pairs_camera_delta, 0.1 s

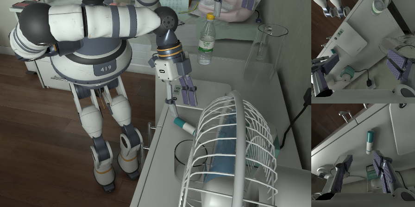R 74 5 662, 24 87 43, 70 -46 55, 58. L 239 -284 734, 0 76 65, 86 -33 39, 120. Camera 1348, 0 -76 -65

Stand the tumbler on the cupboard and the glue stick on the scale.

R: position x=+7 y=+1 z=+38 rotation rx=+4.0 ry=-2.9 rz=+2.6 grip=-1 | L: position x=+0 y=+1 z=+0 rotation rx=+0.0 ry=+0.0 rz=+0.1
